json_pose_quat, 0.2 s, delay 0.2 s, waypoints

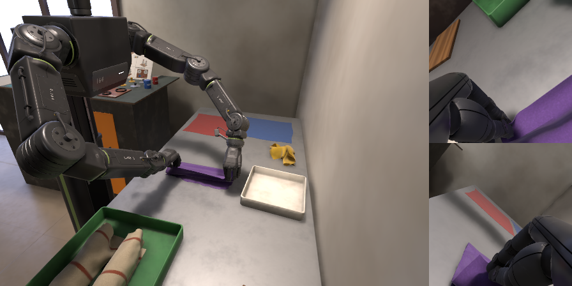R 325 1 851, 3 47 -88, 7 88 47, 0, tips 11 37 104, 17 41 105, 2 39 106, -11 39 103, -23 40 91. L 558 -13 852, 0 7 -100, -3 100 7, 0, tips 12 -37 105, 15 -44 106, 4 -43 106, -11 -39 102, -23 -40 92. Base. Camera 678 -727 1383, -21 85 -48, 97 25 3
{"right": {"position": [0.325, 0.001, 0.851], "rotation": [0.008, 0.036, 0.970, 0.240], "gripper": 0.000, "thumb": [0.011, 0.037, 0.104], "index": [0.017, 0.041, 0.105], "middle": [0.002, 0.039, 0.106], "ring": [-0.011, 0.039, 0.103], "little": [-0.023, 0.040, 0.091]}, "left": {"position": [0.558, -0.013, 0.852], "rotation": [0.001, 0.014, -0.999, -0.035], "gripper": 0.000, "thumb": [0.012, -0.037, 0.105], "index": [0.015, -0.044, 0.106], "middle": [0.004, -0.043, 0.106], "ring": [-0.011, -0.039, 0.102], "little": [-0.023, -0.040, 0.092]}, "base": [0.000, 0.000, 0.000]}

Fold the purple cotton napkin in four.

{"right": {"position": [0.324, 0.003, 0.852], "rotation": [0.009, 0.039, 0.971, 0.236], "gripper": 0.001, "thumb": [0.016, 0.059, 0.093], "index": [0.016, 0.027, 0.098], "middle": [0.004, 0.031, 0.102], "ring": [-0.010, 0.039, 0.102], "little": [-0.023, 0.041, 0.092]}, "left": {"position": [0.557, -0.010, 0.852], "thumb": [0.016, -0.063, 0.093], "index": [0.017, -0.028, 0.100], "middle": [0.004, -0.036, 0.102], "little": [-0.024, -0.041, 0.092]}}
